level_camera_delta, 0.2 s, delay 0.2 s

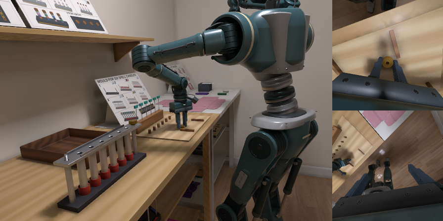R 378 -46 1398, 0 100 0, 80 0 60, 110. L 59 349 1166, 1 100 0, -80 1 -59, 29. Base. Camera 377, -1 23 97, 100 5 0

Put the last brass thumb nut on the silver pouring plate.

R500500500 L482456466500486500489 B500500500
